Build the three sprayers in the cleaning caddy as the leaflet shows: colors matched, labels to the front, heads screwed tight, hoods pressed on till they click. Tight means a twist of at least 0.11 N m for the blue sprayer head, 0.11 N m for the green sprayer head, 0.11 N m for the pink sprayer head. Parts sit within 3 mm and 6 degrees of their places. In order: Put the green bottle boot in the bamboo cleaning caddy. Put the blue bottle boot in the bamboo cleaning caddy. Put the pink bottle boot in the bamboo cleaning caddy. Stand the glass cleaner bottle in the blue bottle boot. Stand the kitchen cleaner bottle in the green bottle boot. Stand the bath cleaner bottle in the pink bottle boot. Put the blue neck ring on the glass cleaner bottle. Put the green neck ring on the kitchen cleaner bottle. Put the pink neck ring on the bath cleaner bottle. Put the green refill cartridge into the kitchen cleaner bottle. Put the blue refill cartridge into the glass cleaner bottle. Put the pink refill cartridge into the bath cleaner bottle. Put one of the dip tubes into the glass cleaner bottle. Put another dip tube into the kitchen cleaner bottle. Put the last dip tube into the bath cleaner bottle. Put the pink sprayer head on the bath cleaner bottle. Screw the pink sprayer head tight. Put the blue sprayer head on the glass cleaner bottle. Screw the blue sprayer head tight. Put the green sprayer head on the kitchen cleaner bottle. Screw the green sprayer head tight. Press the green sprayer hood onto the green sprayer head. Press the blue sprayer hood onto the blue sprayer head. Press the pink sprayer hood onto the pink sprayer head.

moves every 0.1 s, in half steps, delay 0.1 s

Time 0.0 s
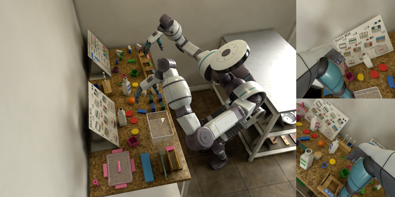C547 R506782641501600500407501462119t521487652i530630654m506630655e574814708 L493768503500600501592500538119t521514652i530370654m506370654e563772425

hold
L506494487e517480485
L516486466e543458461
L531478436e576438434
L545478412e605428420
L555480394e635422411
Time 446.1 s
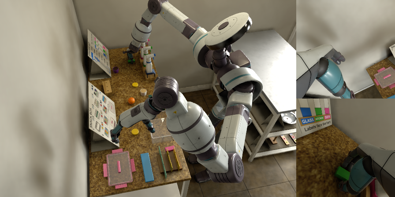C547 R453846695501600500472500596046t521525653i534591654m509591654e515692652 L483692380500600500598500521119t521514652i530370654m506370654e574726360

hold
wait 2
Rt500505500i500497500m500497500
Rt500506500i500496500m500495500
Rt500506500i500496500
Rt500504500i500496500m500495500
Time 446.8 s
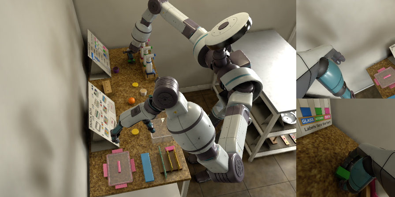C547 R453847695501600500472500596038t521529653i534588654m509588654e515692652 L483692380500600500598500521119t521514652i530370654m506370654e574726360

Rt500504500i500496500m500495500
Ri500496500m500495500
Rt500504500i500496500m500495500
Rt500504500i500496500m500495500
Rt500501500i500496500m500499500
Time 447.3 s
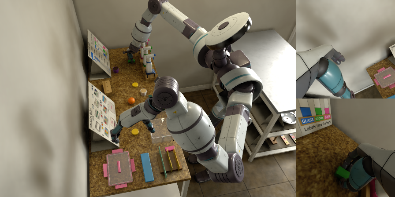C547 R453847695501600500472500596027t521534653i534582654m509581655e515692652 L483692380500600500598500521119t521514652i530370654m506370654e574726360

Ri499500500
Rt501514496i499495498m499494497
Rt503528491i498489497m499487495
Rt504536486i498483495m499483493
Rm499483493
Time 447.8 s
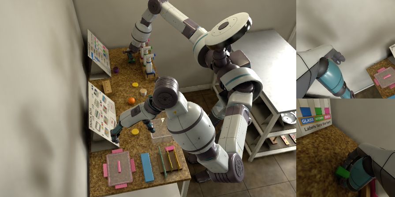C547 R453847695501600500472500596023t522537653i534581654m509580654e515692652 L483692380500600500598500521119t521514652i530370654m506370654e574726360

Ri498482494m499482493
R500498500
R500486500
R500466500
R500440498e516448489
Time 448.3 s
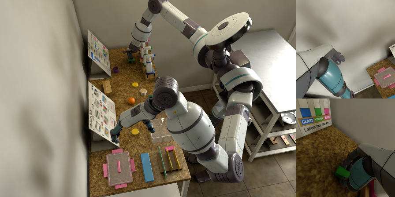C547 R454845695501600500472500596022t522537652i534580654m509580654e515691652 L483692380500600500598500521119t521514652i530370654m506370654e574726360

R503416496e526432488
R507404495e553428509
R511402496e559432512
R517406495500502498500e551428497
R522398490e546416477
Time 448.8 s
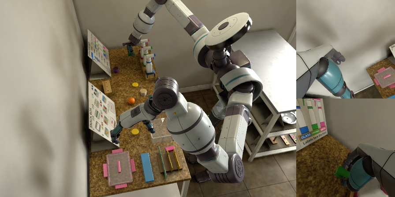C547 R455823694500600500472500596022t522537652i534580654m509580654e525676652 L483693380500600501598500521119t521514652i530370654m506370654e574726360

R531390483500502500500e554408469
R547390474500504500500e561406464
R563398466500504498500e568410467
R577418462500504498500e592430497
R586442460500506498500e614458536
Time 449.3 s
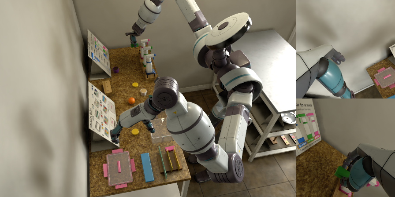C547 R466796687499600501474499597022t522537652i534580654m509580654e540653645 L483692380500600501598500521119t521514652i530370654m506370654e574726360

R586464460e617484554
R579472463500504498500e608498555
R568486467500504498500e587508547
R558498469498504498500e568516540
R539510476498504498500e543522536
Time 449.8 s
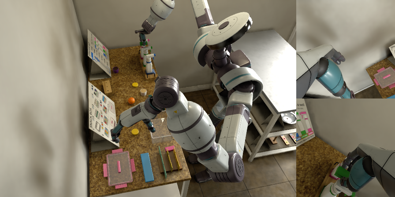C547 R486787678499600502478498598022t522537652i534580654m509580654e568647656 L483692381500600501598500521119t521514652i530370654m506370654e574726360

R523518486e521526532
R509516493e507520519
Re501510508
hold
hold
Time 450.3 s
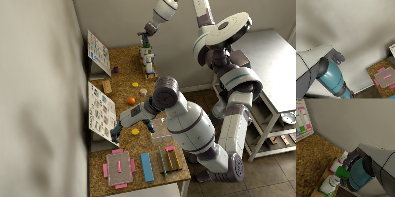C547 R490790675500600501480499598022t522537652i534580654m509580654e574652662 L483692381500600500598500521119t521514652i530370654m506370654e574726360

hold
Rt503533488m499482492
R500502502496500497500
R499502508483502495500
R498504512470504495500
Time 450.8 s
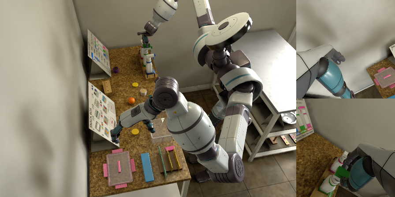C547 R490790675501600499480501598023t522537653i534580654m510580654e574652662 L483692380500600500598500521119t521514652i530370654m506370654e574726360

R498506514465502494500
R500508512470500495500
R499508508484500497500
R500506502
R499504494
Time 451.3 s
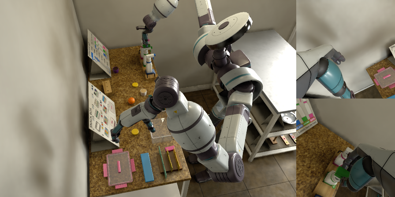C547 R490792677505597477481524595023t521537653i534580654m510580654e581656667 L483692381500600500598500521119t521514652i530370654m506370654e574726360

R502502490506500501500
R502502488518500503500
R504502489528500505500
R502504488534500506500e456482472
R500504490530500505500e459490479
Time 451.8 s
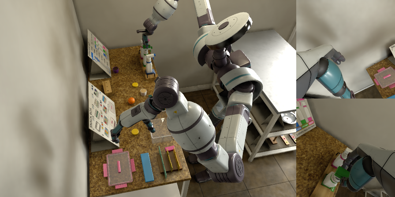C547 R491793675503599490481510598023t521537653i534580654m510580654e577654664 L483692380500600500598500521119t521514652i530370654m506370654e574726360

R499506496e475498490
R500506502e492502501
R503508505500500500500e497504504
R504508503e499504504
R504508501e497504504
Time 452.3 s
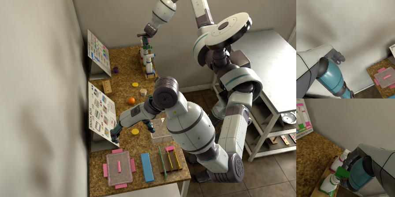C547 R491794675501600501481500598023t521537653i534580654m510580654e571653662 L483692380500600500598500521119t521514652i530370654m506370654e574726360

R500506498e498502502
R500504498
R500506500
R500506500
hold
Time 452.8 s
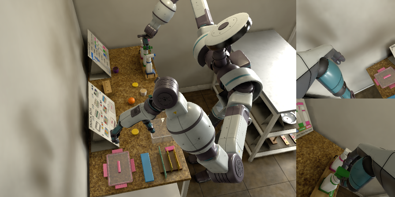C547 R491795675501600501481499598023t521537653i534580654m510580654e570654662 L483693380500600501598500521119t521514652i530370654m506370654e574726360

hold
hold
R500500500
hold
hold
hold
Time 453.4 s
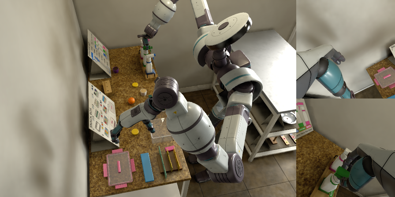C547 R491795675501600501481500598023t521537653i534580654m510579654e570654662 L483693380500600500598500521119t521514652i530370654m506370654e574726360

Rt503532489i497484495m498483493
Rt501516496i499492498m499492497
Rt501500500i501500500m501500500
Rt500499500i501501500m501501500
Ri500501500
Ri499501500m500501500
Rt500499500i499501500m500501500
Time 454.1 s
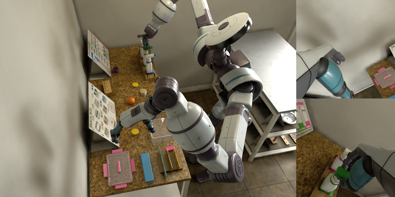C547 R491795675501600501481500598027t521534653i534582654m510581654e570654662 L483692380500600500598500521119t521514652i530370654m506370654e574726360

Rt500495500i500505500m500505500
Rt500490500i500511500m499510500
Rt500491500
Rt500495500i500505500m499505500
hold
Ri500499500
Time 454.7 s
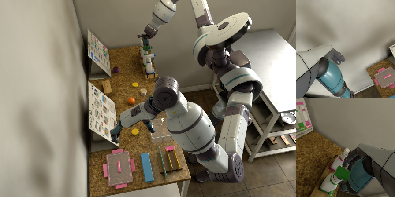C547 R491796675501600500481500598047t521525653i534592654m509591655e570654662 L483692380500600500598500521119t521514652i530370654m506370654e574726360

R500484500
R501456496500498500500e542492505
R498438473500484502500e566486507
R498436439500464502500e579496515
R497460410500446500500e566508519
R494492391500436500500e539518521
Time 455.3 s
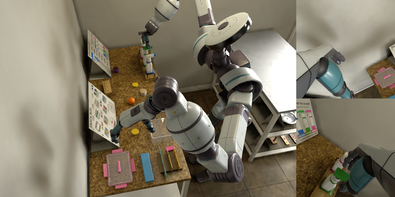C547 R490785669500600501469499595046t521524653i534591654m509591655e582652663 L483692380500600500598500521119t521514652i530370654m506370654e574726360

R491524385498432500500
R490542383498432500500
R491550383498430500500
R494552381498430500500e465540525
R494552381498430500500e452536518
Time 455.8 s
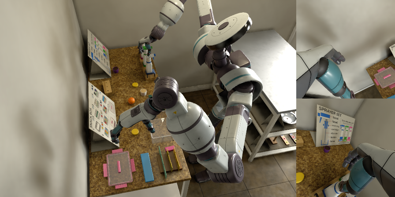C547 R488789640500600501421499562046t521524653i534591654m509591655e584659669 L483693380500600500598500521119t521514652i530370654m506370654e574726360

R494552381498430500500e446546519
R494554381496430499500e445558525
R492554381496432499500e441566526
R493552387496434499500e434568519
R494550391496436499500e431564511
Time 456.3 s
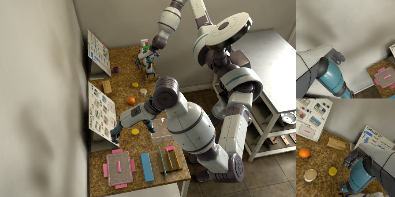C547 R486802610500600502400500505046t521524653i534591654m509591655e570672675 L483692380500600500598500521119t521514652i530370654m506370654e574726360

R493544399496440501500e431554502
R495542408496446499500e430546494
R496536418498452500500e429534486
R495536422498454500500e425526475
R495536422496454499500e421518464
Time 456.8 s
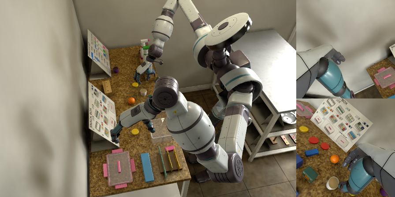C547 R484812585500600501410500455046t521524653i534591654m509591655e550683674 L483692380500600500598500521119t521514652i530370654m506370654e574726360

R495538422496454499500
R494536418498452500500
R493540412498448500500e398502422
R496546404498444498500
R496548402498444498500
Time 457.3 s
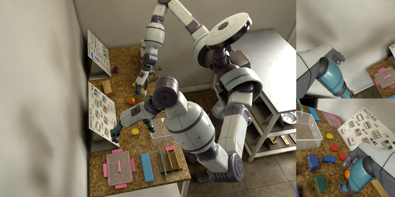C547 R482821564499600501437500422046t521524653i534591654m509591655e527685659 L483692380500600500598500521119t521514652i530370654m506370654e574726360

R495546408496446499500
R495542422496454499500
R499538437498462500500
R500532453498472500500
R499526467498482498500
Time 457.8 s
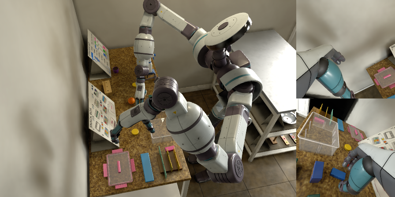C547 R480832542499600500476500403046t521524653i534591654m509591655e504688635 L483692380500600500598500521119t521514652i530370654m506370654e574726360

R499518484498490500500
hold
hold
hold
hold
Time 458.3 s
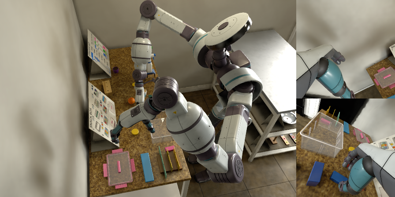C547 R480836538500600499485499401046t521524653i534591654m509591655e499691631 L483692380500600500598500521119t521514652i530370654m506370654e574726360

hold
R500516500500502498500
R500532502
R502542502
R500538502
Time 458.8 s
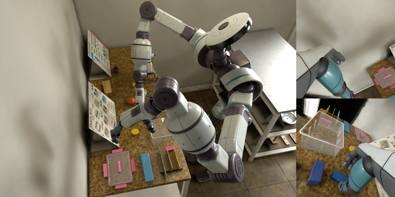C547 R480839538501600500484500401046t521524653i534591654m509591655e498694631 L483692380500600500598500521119t521514652i530370654m506370654e574726360

R500530500
R500522500
hold
R502504500
hold
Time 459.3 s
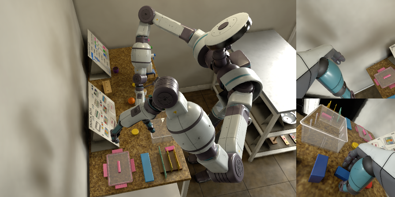C547 R480846538501600500484500401046t521524653i534591654m509591655e497701632 L483692380500600500598500521119t521514652i530370654m506370654e574726360

hold
Rt500502500i500499500m500498500
Rt500505500i500496500m500495500
Rm500495500
Rt500504500i500496500m500495500
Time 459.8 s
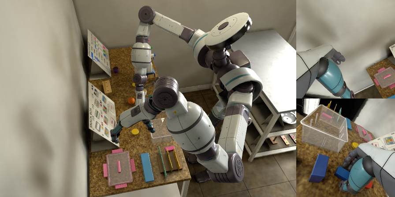C547 R480846538500600499484500401041t521527653i534589654m509588655e497702632 L483692380500600500598500521119t521514652i530370654m506370654e574726360

Rt500504500i500496500m500495500
Rt500504500i500496500m500495500
Rt500504500i500496500m500495500
Rt500504500i500496500m500495500
Rt500504500i500496500m500495500
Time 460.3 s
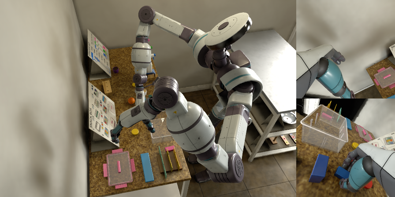C547 R480846538500600499484500401029t522533653i534583654m509581655e497702632 L483692380500600500598500521119t521514652i530370654m506370654e574726360

Rt500499500i500496500m500500499
Ri500499500m500501499
R500498500t501514496i499495498m500493497
R500494500t503529491i498489496m499486495
R500474500t504538486i497484495m499482493
